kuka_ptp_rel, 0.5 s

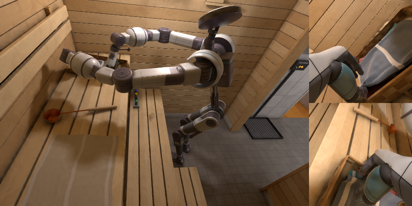R joints 110 -2 -85 71 87 -68 -37, 726 311 503, 31 -19 -93, -22 94 -26, 36, tips 21 30 153, 30 86 155, 6 86 155. L joints 102 47 -75 48 131 -62 -85, 948 417 506, 35 -18 -92, -34 89 -30, 36, tips 21 -29 153, 30 -86 154, 6 -86 155. Torso joints 486. Base. Camera -86 1096 1230, 32 -65 -69, -84 -53 11

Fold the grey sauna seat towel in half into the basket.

R: PTP_REL {A1 5.63, A2 -0.53, A3 -1.47, A4 0.91, A5 5.15, A6 -0.18, A7 2.00}
R: GRIP(35.9)
L: PTP_REL {A1 3.47, A2 3.40, A3 -0.94, A4 4.69, A5 -0.61, A6 -1.24, A7 4.09}
L: GRIP(36.2)
